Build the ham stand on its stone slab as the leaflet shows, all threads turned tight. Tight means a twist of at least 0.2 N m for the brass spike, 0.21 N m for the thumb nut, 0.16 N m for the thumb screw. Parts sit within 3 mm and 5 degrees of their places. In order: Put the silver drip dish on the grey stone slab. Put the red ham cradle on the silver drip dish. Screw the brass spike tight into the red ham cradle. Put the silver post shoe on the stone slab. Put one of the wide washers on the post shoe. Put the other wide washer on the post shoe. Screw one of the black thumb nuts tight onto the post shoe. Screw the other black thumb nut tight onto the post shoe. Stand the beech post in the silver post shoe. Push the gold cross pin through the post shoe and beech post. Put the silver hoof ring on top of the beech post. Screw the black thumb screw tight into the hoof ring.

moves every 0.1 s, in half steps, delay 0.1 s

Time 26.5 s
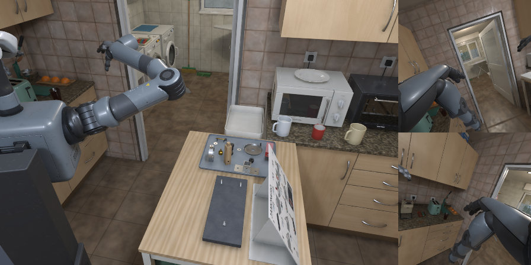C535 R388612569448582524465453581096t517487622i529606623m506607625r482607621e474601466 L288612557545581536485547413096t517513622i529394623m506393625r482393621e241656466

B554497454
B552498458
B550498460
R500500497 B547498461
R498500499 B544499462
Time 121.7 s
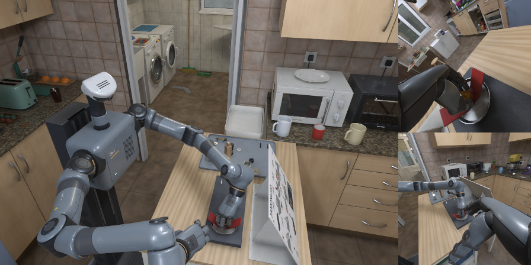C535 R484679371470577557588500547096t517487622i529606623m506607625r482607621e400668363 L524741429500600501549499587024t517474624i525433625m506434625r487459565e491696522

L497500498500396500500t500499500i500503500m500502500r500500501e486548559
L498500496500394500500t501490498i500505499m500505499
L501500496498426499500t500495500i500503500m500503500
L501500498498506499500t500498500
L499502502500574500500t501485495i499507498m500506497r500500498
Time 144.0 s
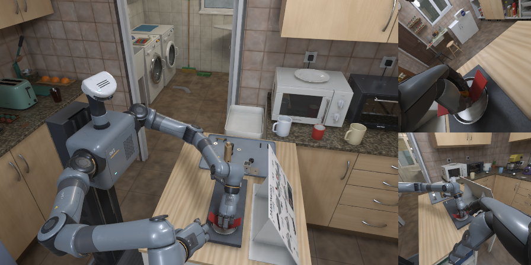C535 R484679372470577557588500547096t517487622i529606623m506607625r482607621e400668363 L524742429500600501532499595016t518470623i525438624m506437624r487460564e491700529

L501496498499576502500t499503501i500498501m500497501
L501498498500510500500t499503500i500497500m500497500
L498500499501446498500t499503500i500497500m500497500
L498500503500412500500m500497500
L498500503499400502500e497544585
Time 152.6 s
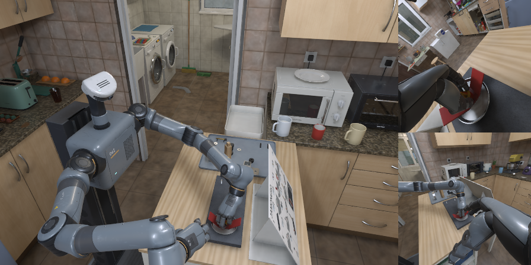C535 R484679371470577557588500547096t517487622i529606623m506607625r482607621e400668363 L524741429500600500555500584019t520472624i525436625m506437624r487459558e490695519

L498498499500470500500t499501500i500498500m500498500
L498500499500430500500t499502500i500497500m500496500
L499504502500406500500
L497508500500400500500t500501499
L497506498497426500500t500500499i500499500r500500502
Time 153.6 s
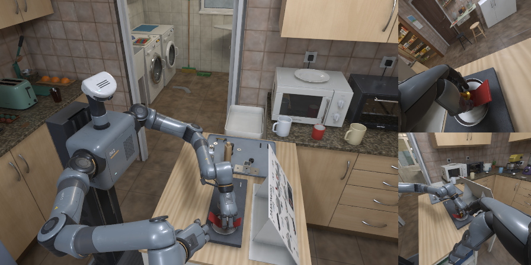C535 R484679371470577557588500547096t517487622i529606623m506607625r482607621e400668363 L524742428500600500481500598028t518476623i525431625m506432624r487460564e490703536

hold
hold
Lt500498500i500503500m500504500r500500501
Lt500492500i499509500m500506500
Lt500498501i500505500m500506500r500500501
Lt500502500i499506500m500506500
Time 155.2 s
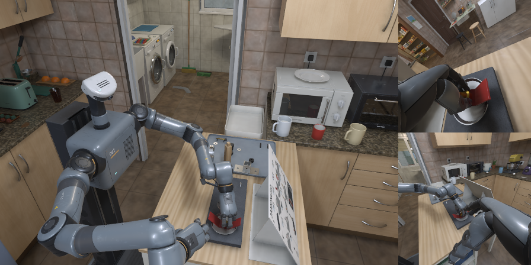C535 R484679371470577557588500547096t517487622i529606623m506607625r482607621e400668363 L524742429500600501481499598016t517471623i525439624m506438624r487460560e490703536

L500498497500530500500
L498498499500530500500
L498498499500530500500i499517493r500499499
L497498498500530500500
L497498498500524500500
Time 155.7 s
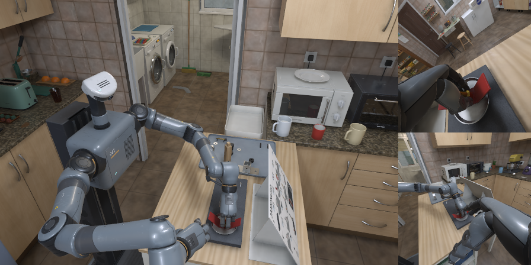C535 R484679371470577557588500547096t517487622i529606623m506607625r482607621e400668363 L524742429500600500506500600016t520470623i525438624m506439624r487459557e491701533

L497498498500516500500
L497498498500510500500t499468487m500513494r500499500
L497498498500510500500
L497498498502512501500
L497498498502512501500
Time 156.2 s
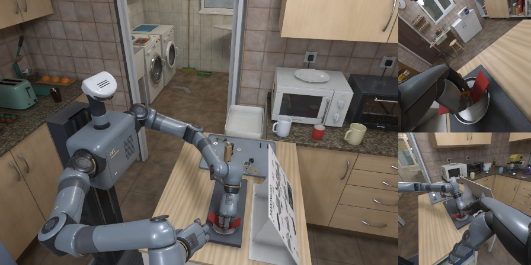C535 R484679371470577557588500547096t517487622i529606623m506607625r482607621e400668363 L524742429500600500520500598015t521471623i525438624m506440624r486457557e491700530

L497498498500512500500t497468486
L496498499500512500500
L496496499500512500500
L497498498502510501500
L497498498502510501500
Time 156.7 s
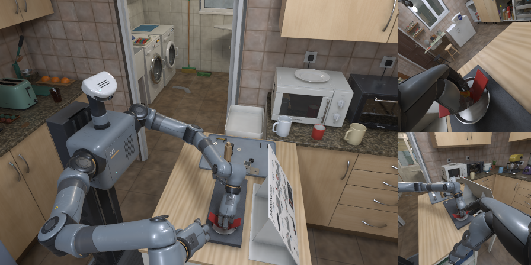C535 R484679371470577557588500547096t517487622i529606623m506607625r482607621e400668363 L524742429500600500530500595015t520471623i525438624m506440624r486457557e491699528

L496496499500512500500
L496498499500512500500t496468486
L497498498502512501500
L496496499502512501500
L498498499500500500500
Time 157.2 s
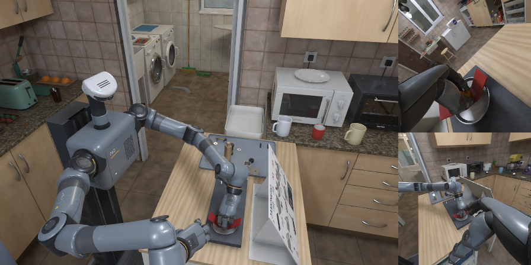C535 R484679371470577557588500547096t517487622i529606623m506607625r482607621e400668363 L524742429500600500538500592015t520471623i525438624m506440624r486457557e491698526

hold
hold
hold
hold
L498500499500500500500t496468487
hold
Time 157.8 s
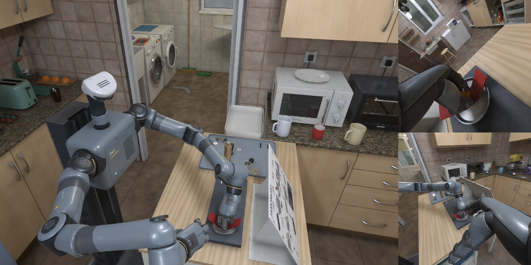C535 R484679371470577557588500547096t517487622i529606623m506607625r482607621e400668363 L524742429500600499537501593016t519471623i525438624m506439624r486457557e491698526

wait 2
Lt498470488i499516494m500512494
Lt497485495i500508497m500506497
Lt500501500i500499500m500500501
Lm500499500
L500498500t500501500i500498500m500498500
Lt499501500i500498500m500497500
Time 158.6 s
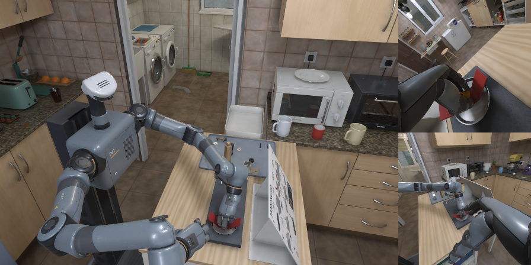C535 R484679371470577557588500547096t517487622i529606623m506607625r482607621e400668363 L524742429500600499537501593020t519474624i525437624m506439624r486457557e491699526

Lt499502500i500497500m500496500
Lt499505500i501493500m500492500r500502504
Lt498504500r500502506
Lt499502500r500502507
Lt499500500r500501505
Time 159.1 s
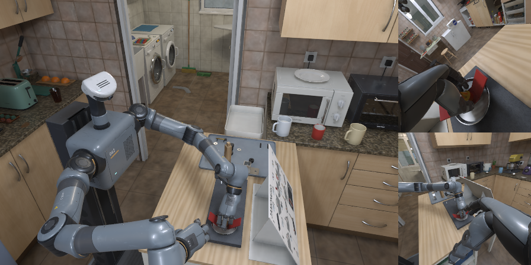C535 R484679371470577557588500547096t517487622i529606623m506607625r482607621e400668363 L524742429500600499537501593032t517479624i526430624m506430624r487459561e491698526

Lt500499500r500500504
hold
hold
hold
L499476502500496503500
L498440503498488506500
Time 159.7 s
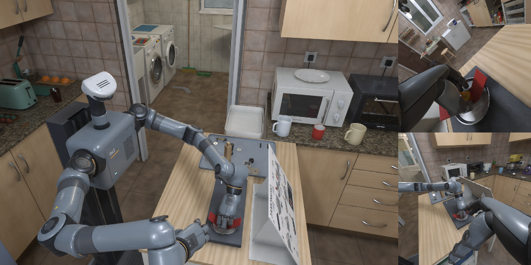C535 R484679371470577557588500547096t517487622i529606623m506607625r482607621e400668363 L524742429500600499537501593032t517478624i526429624m506429624r487459566e491698526

L497430505496478509500
L495446507494472515500
L494462508493470517500
L494466508493468517500i500499500m500499500
L494466508496466517500t500506500i501494500m500493500
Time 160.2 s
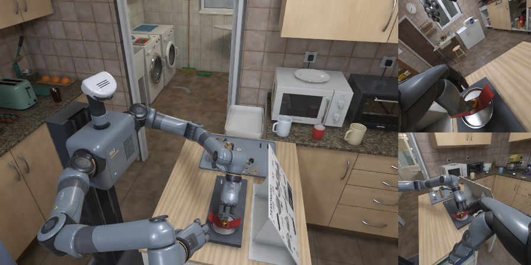C535 R484679371470577557588500547096t517487622i529606623m506607625r482607621e400668363 L523727430489599494514508599032t517478624i526429624m506429624r487459566e492697532

L494462508496468517500t500512500i501488500m500488500
L493460507493468517500
L494458508493468517500e499498533
L494454508493468517500e500492532
L494454508493468517500
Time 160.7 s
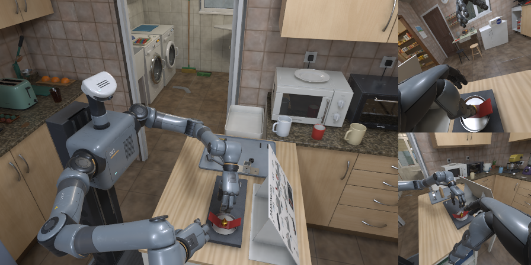C535 R484679371470577557588500547096t517487622i529606623m506607625r482607621e400668363 L521716432477596483482513598055t517489624i527417624m506417624r487459566e492697541

L493456507493468517500
L492456509496468517500
L493454507496468517500
L494454508493466517500
L493458510493468517500
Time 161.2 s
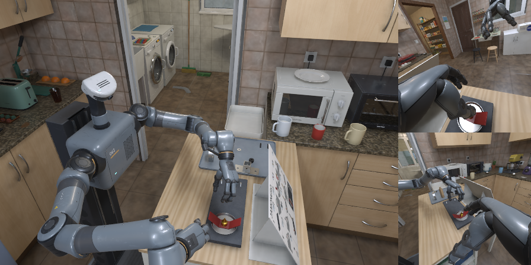C535 R484679371470577557588500547096t517487622i529606623m506607625r482607621e400668363 L519703433470591470451513586056t517490624i527417624m506417624r487459566e492695547

L493464510493468517500
L492472509493468517500
L493480507494468515500
L493490507496468517500
L492498509495468518500
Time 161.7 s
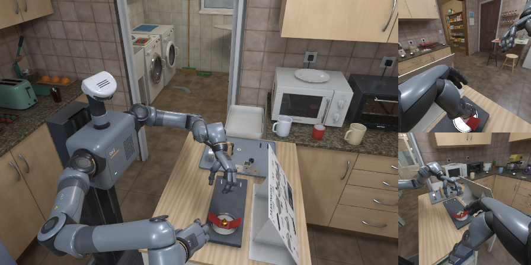C535 R484679371470577557588500547096t517487622i529606623m506607625r482607621e400668363 L517695435469584455426508567056t517490624i527417624m506417624r487459566e491696552

L492506509493468517500
L492510509494468515500e491514516
L494510505496476512500
L496504502
L498502499499498502500
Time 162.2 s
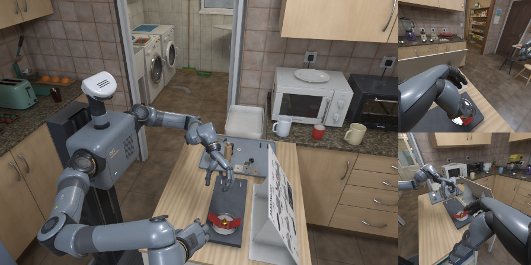C535 R484679371470577557588500547096t517487622i529606623m506607625r482607621e400668363 L515697437471577443411500545056t517490624i527417624m506417624r487459566e489699556

hold
hold
B499500496
B496500486
B493500470
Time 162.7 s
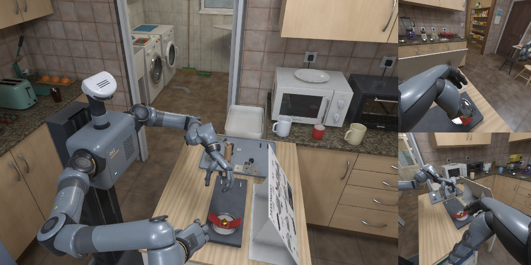C535 R483679371470577557588500547096t517487622i529606623m506607625r482607621e399668363 L515697436471577443411500545056t517490624i527417624m506417624r487459566e489700556

R494498498 L494498498 B489500454
R491498496 B486501442
L493498495 B483501434
R494498498 B482501428
B481501425
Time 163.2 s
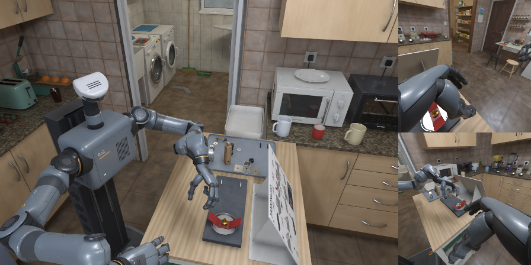C535 R451679357481577561596500529096t517487622i529606623m506607625r482607621e371668365 L495697414460577450421500562056t517490624i527417624m506417624r487459566e492700540

B481501424
B482501428
B484501434
R502500501 B486501442
B488501454
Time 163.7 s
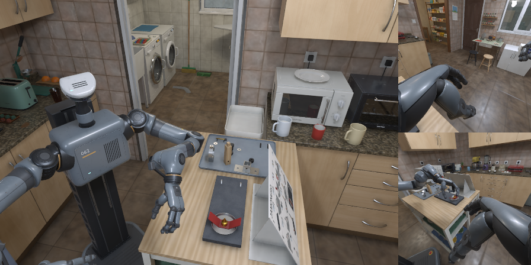C535 R404679348498577564600500503096t517487622i529606623m506607625r482607621e329668377 L461697392449577462440500580056t517490624i527417624m506417624r487459566e492700513

R506500502 L503500502 B491501468
B495501483
R509500501 L508500503 B497501496
B491500502
L504502501 B480500502
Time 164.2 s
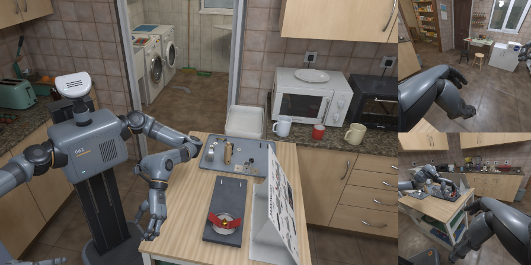C535 R389679348504577564600500494096t517487622i529606623m506607625r482607621e313668386 L450697388446577466447500585056t517490624i527417624m506417624r487459566e489700503

B469500500
B459501499
R489494509 B450501499
B442500500
B437500502
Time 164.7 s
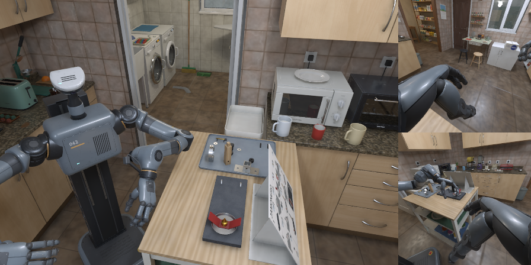C535 R375679365504577564600500494096t517487622i529606623m506607625r482607621e302668400 L436697404445577467447500585056t517490624i527417624m506417624r487459566e478700517

B434500501
B433500500
B434500500
B437500500
B441500499
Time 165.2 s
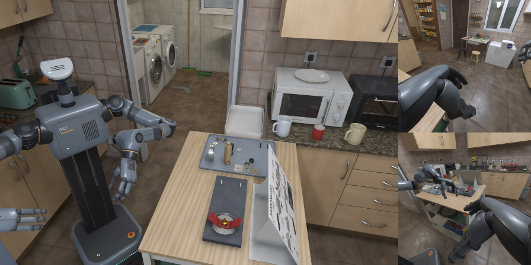C535 R354679393504577564600500494096t517487622i529606623m506607625r482607621e280668427 L414697432446577466447500585056t517490624i527417624m506417624r487459566e456700545

B447500499
B455500499
B465500500
B475500500
B486500500
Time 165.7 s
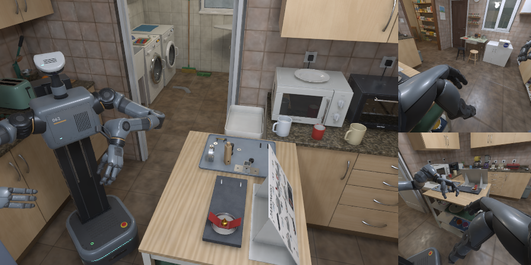C535 R337679413504577564600500494096t517487622i529606623m506607625r482607621e263668448 L398696452446577466447500585056t517490624i527417624m506417624r487459566e439700566

B496500502
B501500509
B501500521
L502500501 B500500535
R503496507 B500500547
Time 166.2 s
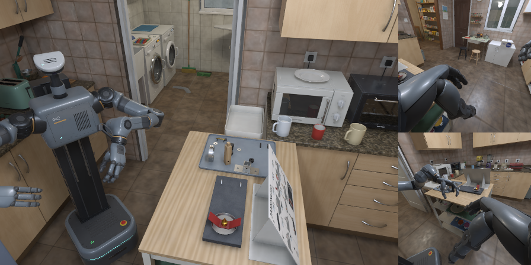C535 R343679414501577564600500498096t517487622i529606623m506607625r482607621e264668449 L402697455447577464444500583056t517490624i527417624m506417624r487459566e437700572

L503498507 B500500556
L505500503 B500500563
R503502500 B500500569
B500500575
R500498503 B500500578
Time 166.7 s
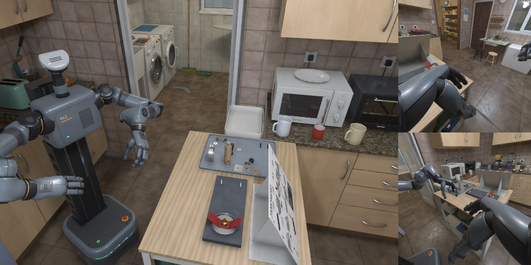C535 R378679425487577563598500521096t517487622i529606623m506607625r482607621e291668441 L426697479456577453427500568056t517490624i527417624m506417624r487459566e434700598

L499498504 B500500579
R500498503 B500500578
B499500575
B499500569
B500501562
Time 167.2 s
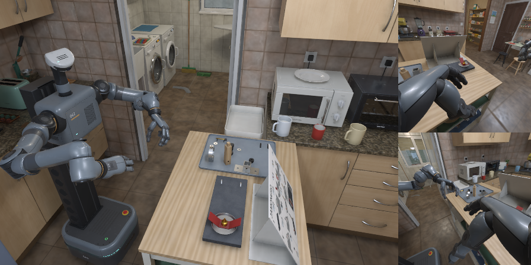C535 R417679450469577556588500548096t517487622i529606623m506607625r482607621e329668440 L447697515471577443410500544056t517490624i527417624m506417624r487459566e421700631

B501500553
L500500497 B500500544
R498502496 B500500533
B500500521
L498498496
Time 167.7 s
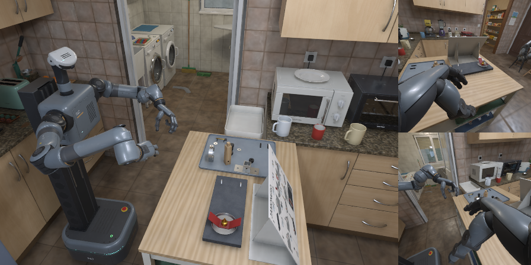C535 R436679469460577550578500562096t517487622i529606623m506607625r482607621e353668445 L455697538482577439404500528056t517490624i527417624m506417624r487459566e408700650

R498498496
R498500496 L498500496
hold
hold
hold
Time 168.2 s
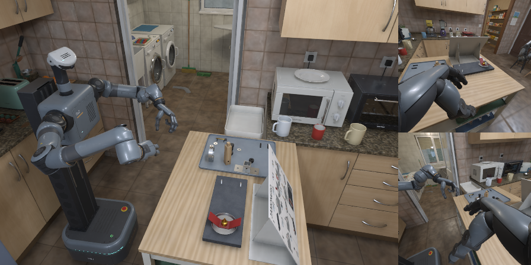C535 R436679469460577550578500563096t517487622i529606623m506607625r482607621e355668445 L455697538482577439404500528056t517490624i527417624m506417624r487459566e407700651

hold
B505500500
B513500501
B524500501
B534500502
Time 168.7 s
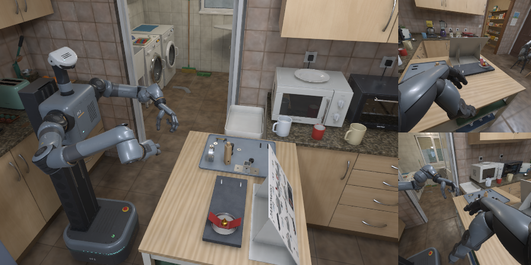C535 R439678468460577550578499563096t517487622i529606623m506607625r482607621e357668445 L457696538483577438404500528056t517490624i527417624m506417624r487459566e409700651

B543500502
B550500502
B556500502
B561500503
B563500503
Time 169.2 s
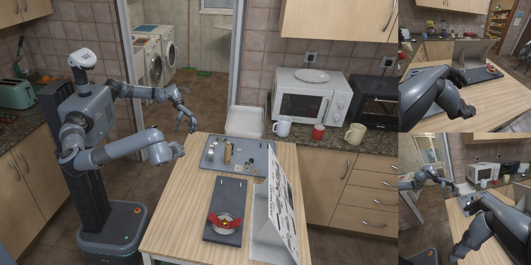C535 R466679465460577550577500563096t517487622i529606623m506607625r482607621e382668442 L484697535483577438404500527056t517490624i527417624m506417624r487459566e432700648

B565500503
B564500503
B562500503
B557500503
B551500503
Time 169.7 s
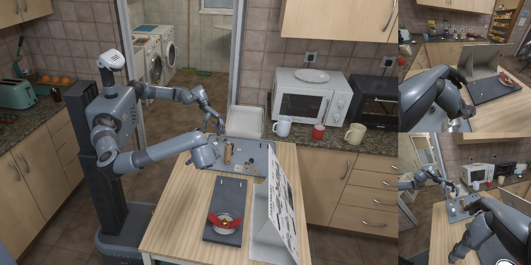C535 R502679461459577549577500564096t517487622i529606623m506607625r482607621e417668437 L519697531483577438403500526056t517490624i527417624m506417624r487459566e465700643

B544500503
B535500502
B526500501
B516500500
hold
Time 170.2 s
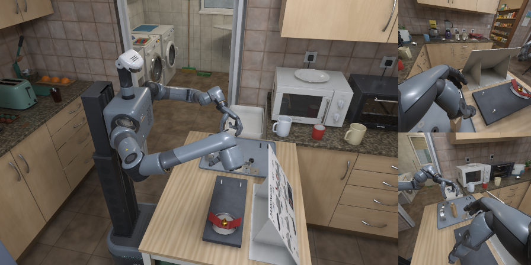C535 R522679459458577549576500565096t517487622i529606623m506607625r482607621e440668434 L539697530483577438403499525056t517490624i527417624m506417624r487459566e487700641

hold
L497500500 B500500500
L522522496506500499500
L551550489511500498500
L562562487512502496500
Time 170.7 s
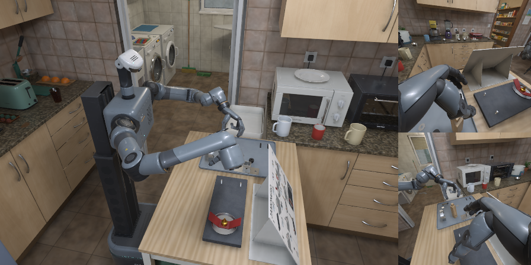C535 R522679460459577549576500565096t517487622i529606623m506607625r482607621e442668434 L542700529484579440403500525056t517490624i527417624m506417624r487459566e489700640

L560560488512502496500
L555556487512500496500
L555556487511500495500
L557560488512500494500
L556562490512500496500
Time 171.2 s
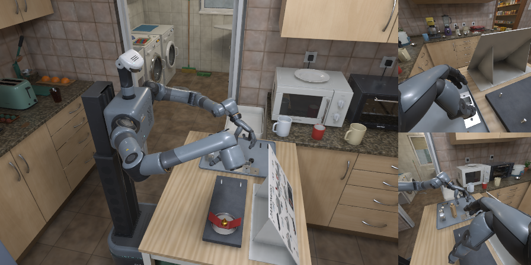C535 R522679459459577549576500565096t517487622i529606623m506607625r482607621e442668434 L558716526486585450404500527056t517490624i527417624m506417624r487459566e492700631

L542558493509500497500
L523548494
L508538496501500498500
L501528496
L498520496
